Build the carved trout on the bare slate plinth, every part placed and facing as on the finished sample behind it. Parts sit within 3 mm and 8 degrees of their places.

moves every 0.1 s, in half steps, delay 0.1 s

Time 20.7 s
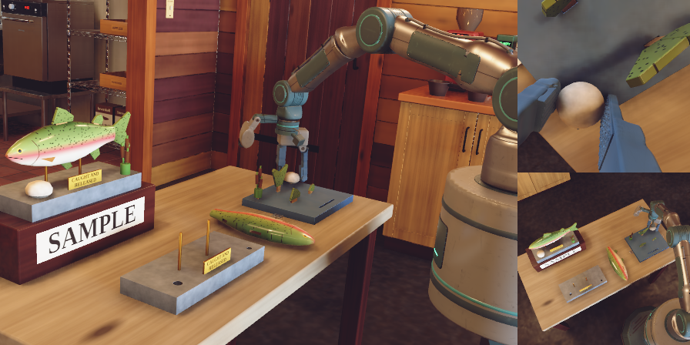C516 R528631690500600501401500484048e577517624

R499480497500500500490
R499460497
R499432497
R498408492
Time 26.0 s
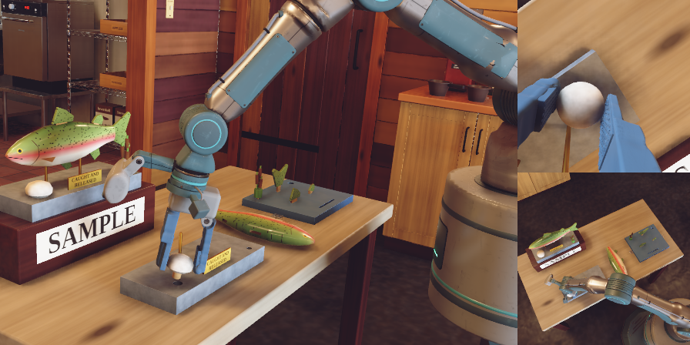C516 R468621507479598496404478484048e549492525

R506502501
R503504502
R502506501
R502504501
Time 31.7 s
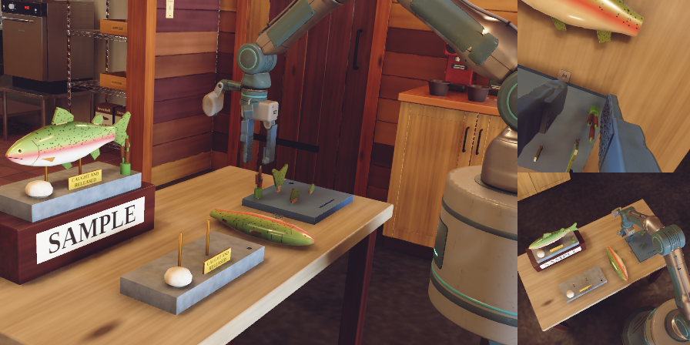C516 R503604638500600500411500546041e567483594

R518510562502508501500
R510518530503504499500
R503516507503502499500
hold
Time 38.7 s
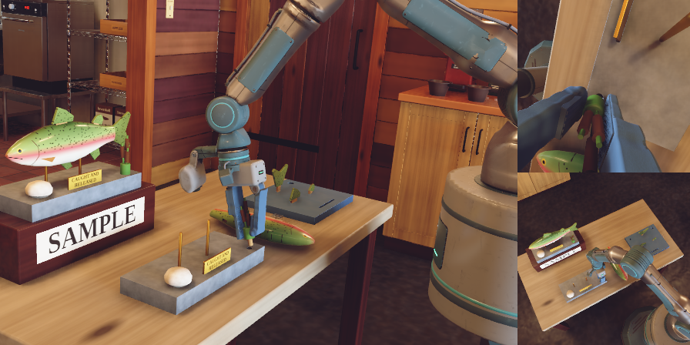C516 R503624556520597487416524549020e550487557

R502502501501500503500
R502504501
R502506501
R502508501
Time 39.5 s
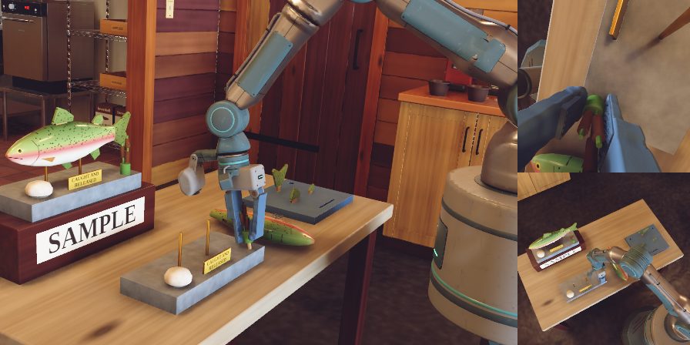C516 R502626557519597488416522550020e549489557

R502498501510500515500
R503500499513500522500
R503502499513500522500
R503504499510500518500
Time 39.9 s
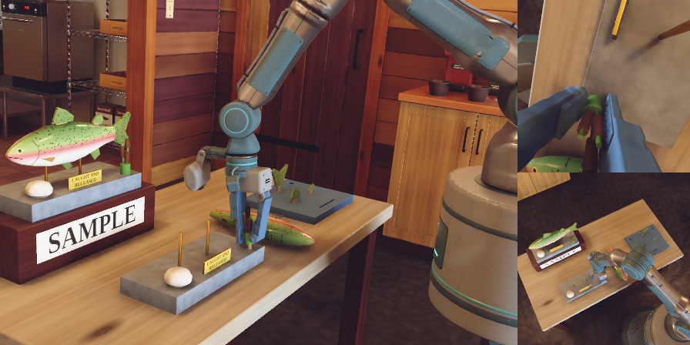C516 R503627557507600494414509551020e552485555

R504506500508500514500
R503508499507500511500
R503508499
R502506501
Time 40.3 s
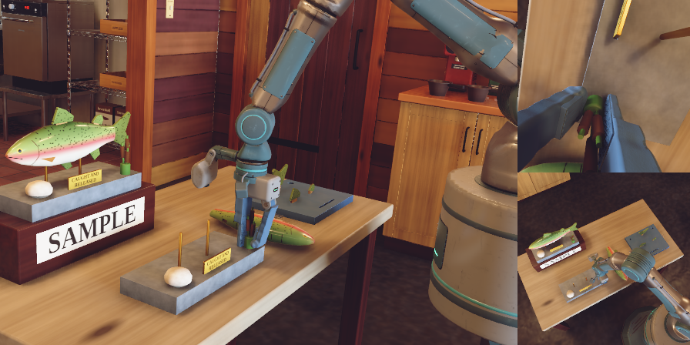C516 R503629556497600500414498551020e553482552

R503502502
hold
hold
R502498501
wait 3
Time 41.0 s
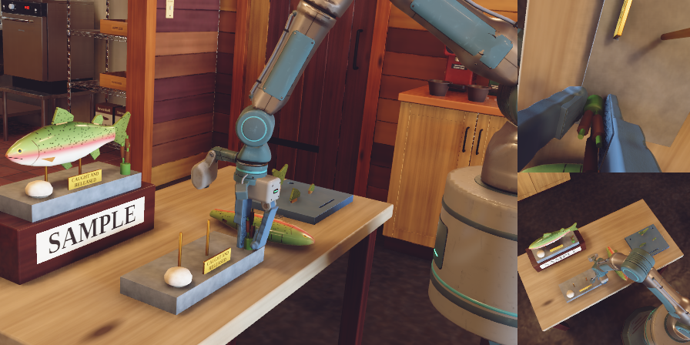C516 R503629556498600500414498551020e553482552

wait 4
R502498501500500500516
hold
R502500501
hold
hold
hold
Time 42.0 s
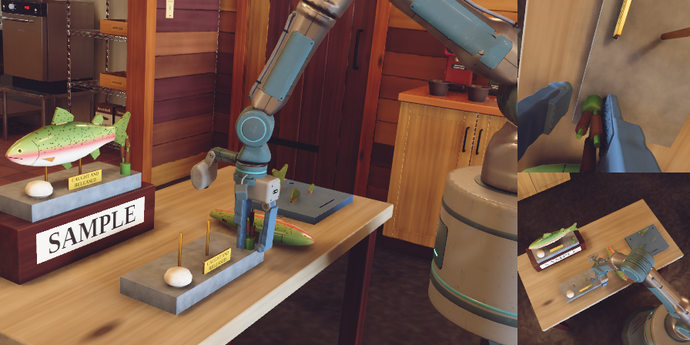C516 R503629556498600500414498551036e553483552

R503496502
R502486501
R501468503
R499440502
R502416501
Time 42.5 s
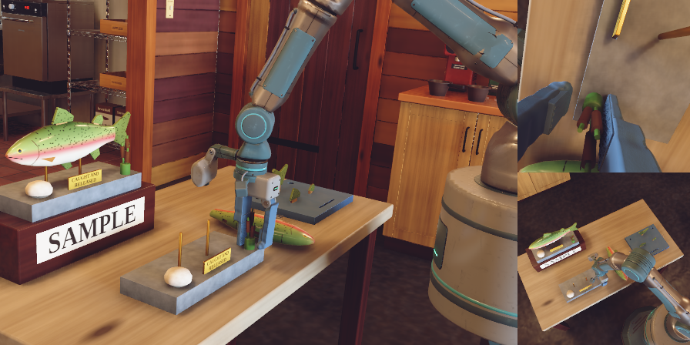C516 R503626557498600500414498551036e554481552

R502400501
R503400502500498500500
R505422510500486500500
R508450519499472497503
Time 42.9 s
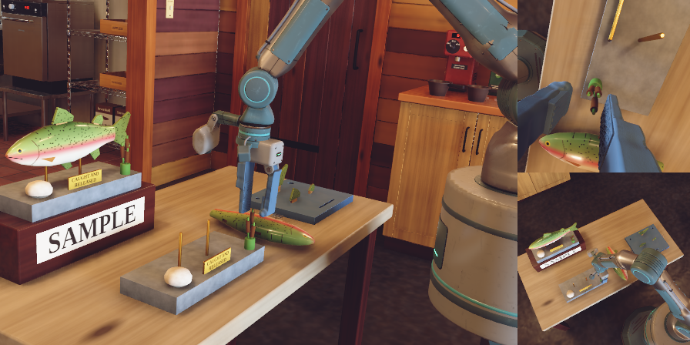C516 R503607557497600500414497551036e564468552

R509480524499462497500
R509500524500460500509
R512510523500462500500
R510510522500462500516
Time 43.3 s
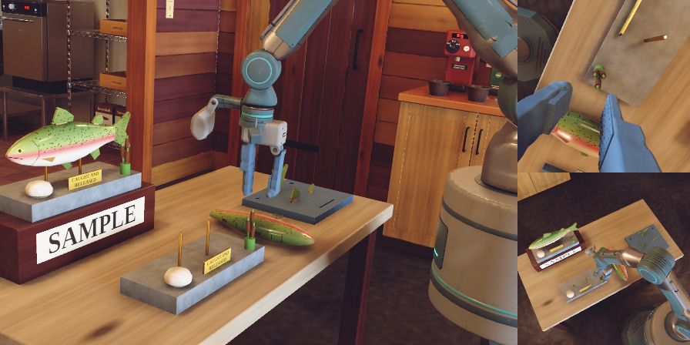C516 R504602561498600500404498528036e568465554

R510512522500460500500
R509512524500460500508
R511512525501462498500
R511512525501462498507
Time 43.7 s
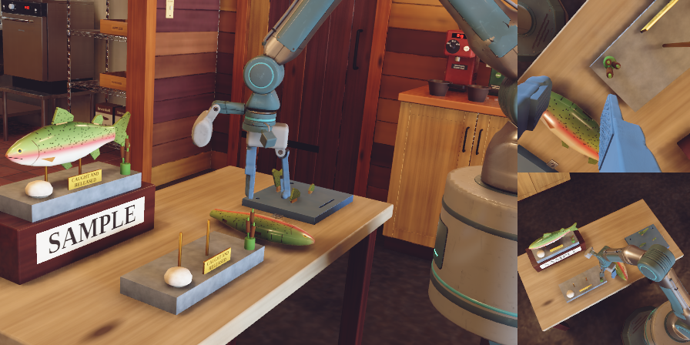C516 R506605567498600499400498496060e566467557

R512512523500460500500
R510510522500460500507
R510510522500462500500
R509512524500462500507
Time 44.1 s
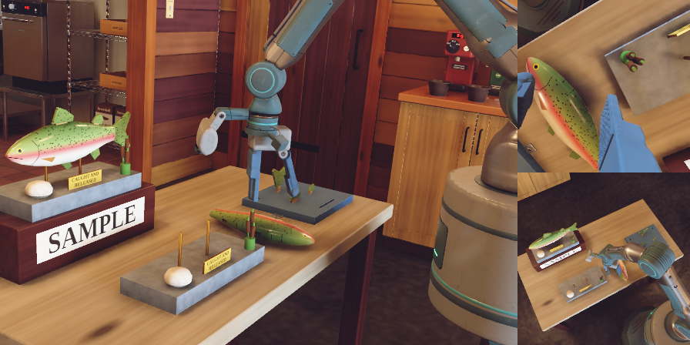C516 R507607571499600500404499470074e566468560

R511514525500462500500
R510512522500462500507
R510510522500460500500
R509510524500460500500
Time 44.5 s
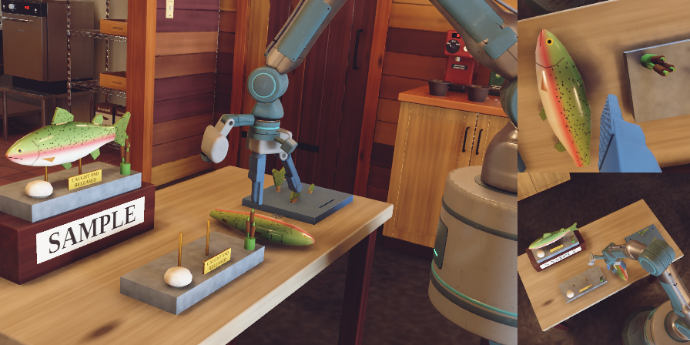C516 R509611576499600499417499445088e565470563

R509514524501462498500
R510518522501462498500
R511532521500466500500
R508542519500470500500
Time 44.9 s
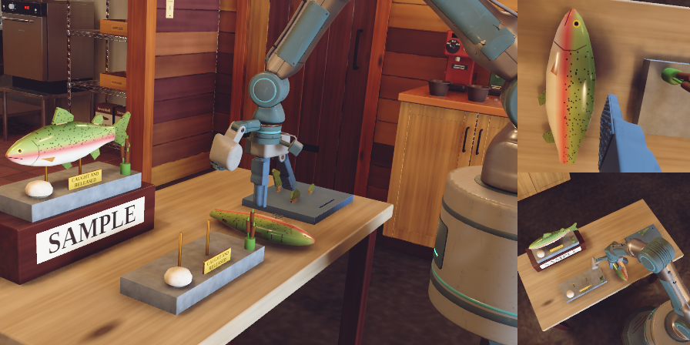C516 R511614581500600500436500423088e564472566

R505542510500482500500
R502532504
R503516499
hold
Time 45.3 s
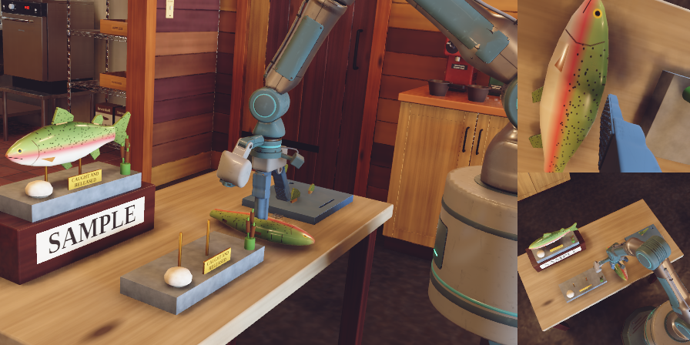C516 R511623584501600500448500414088e560477569

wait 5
R501496498
hold
hold
R503498499
R503500499
R502502497
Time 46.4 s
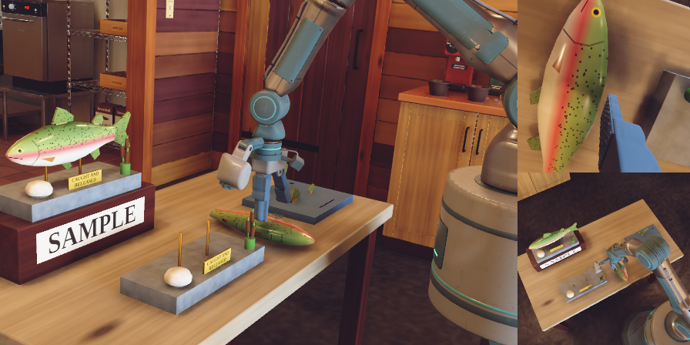C516 R511623584500600500448500415088e559478569

R502506497
R502510497501500503500
R502510497
R503508499
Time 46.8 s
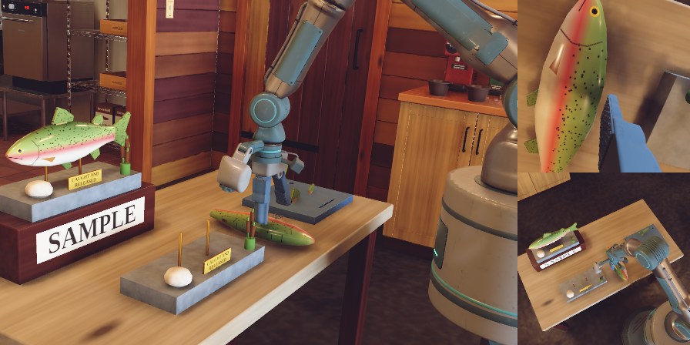C516 R511625583500600500448500415088e559479569

R503508499
R503510499
R501510498
R501510498
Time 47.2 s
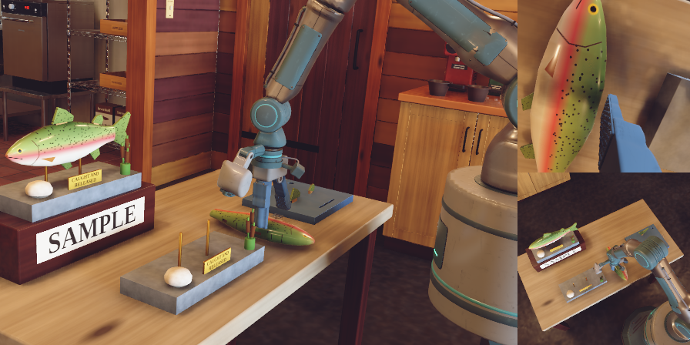C516 R512627583499600500448500415088e558480569

R501508498
R503508499
R502508501
R502510501
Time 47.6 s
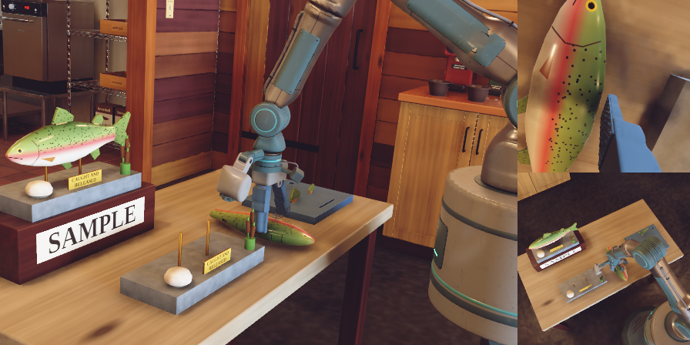C516 R512630583499600500448500415088e556482570

R501510498
R501510498
R503510499
R503510499
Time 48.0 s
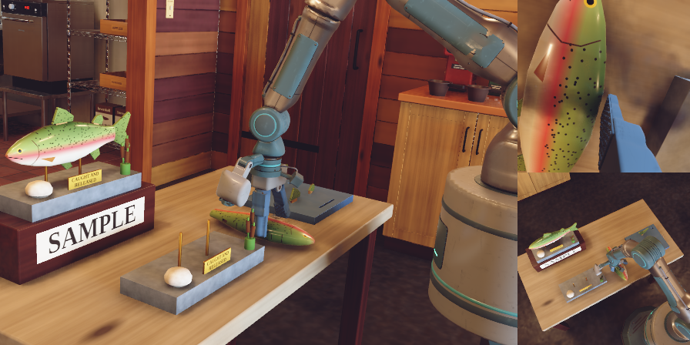C516 R511633583499600500448500415088e555484570

R503508499
R501508498
R502508501
R503510502
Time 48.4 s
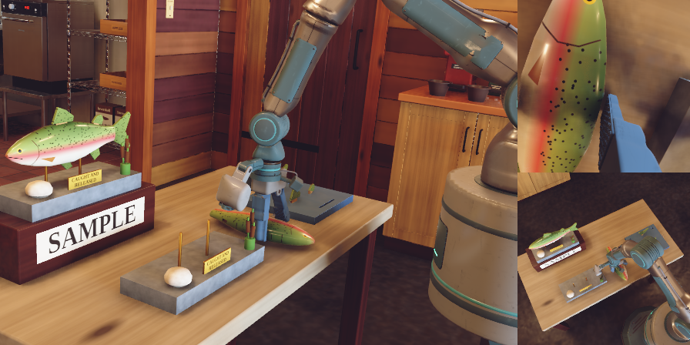C516 R511635583499600500448500415088e554486570

R505508503
R503504502
hold
hold
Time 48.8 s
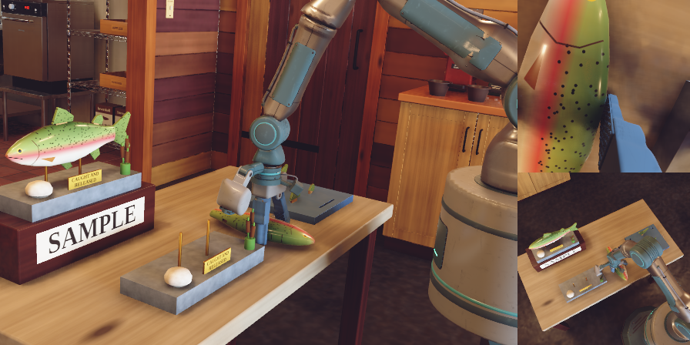C516 R512637584499600500448500415088e553487571

R501496498500500500460
R501496498500500500460
R502496501500500500460
R502498501500500500460
R502498501500500500490
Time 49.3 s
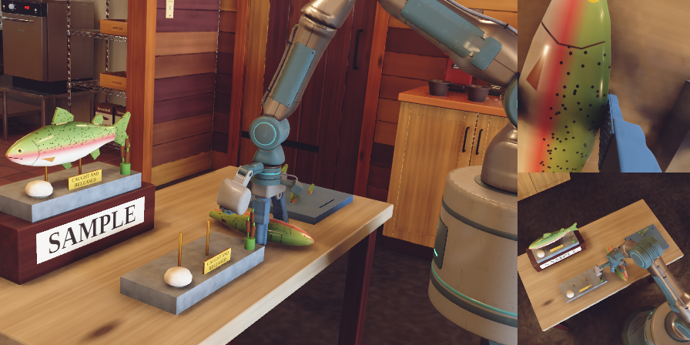C516 R512637583499600500448500415081e553487571

R500492500500500500490
R501486498500500500490
R500472500
R503460499
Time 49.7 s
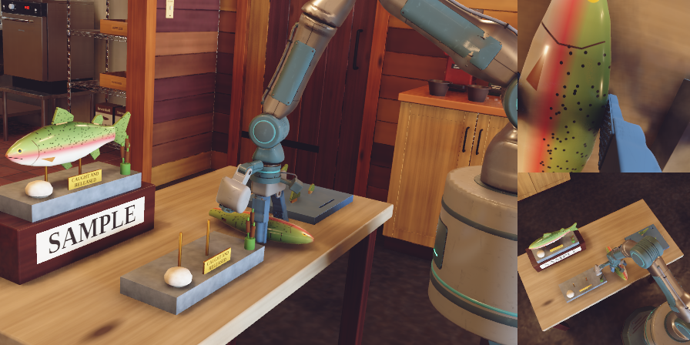C516 R512635583500600500448500415081e554487571

R503456499
R503466499
R502480501
hold
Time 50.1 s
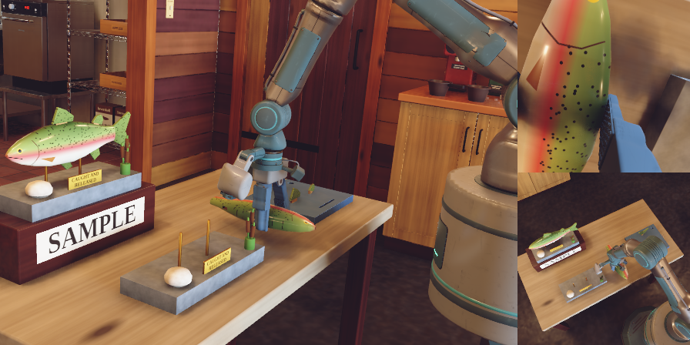C516 R512628583499600500448499415081e557481570

hold
hold
R501482498
R501464498
R498436496501504503500
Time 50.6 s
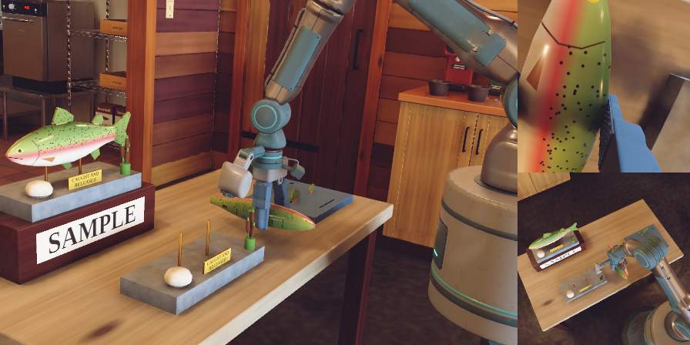C516 R512627584500600500448500415081e558480570

R493416491502508508500
R486406480502516515500
R480412472500522523500
R477426468498526527500
